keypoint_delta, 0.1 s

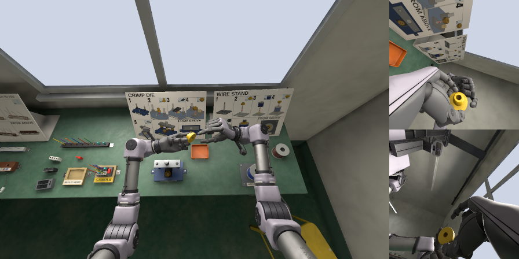R 31 548 260, -97 14 -20, -18 -97 15, 36, tips 15 11 124, 24 82 126, 5 44 74, -11 40 66, -27 38 59. L -19 563 259, 75 -62 -25, -64 -56 -53, 25, tips 15 -18 125, 23 -72 125, 5 -44 68, -12 -41 60, -28 -39 54. Base. Head 0 62. Camera 872, 0 88 47, 100 0 0

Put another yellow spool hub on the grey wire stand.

R493501500501504499499496501t500500500i500500500m500500501r500500500l500500499 L500500500509508508490491492t501495500i499505499m500501499r500500500l500500500 B500500500
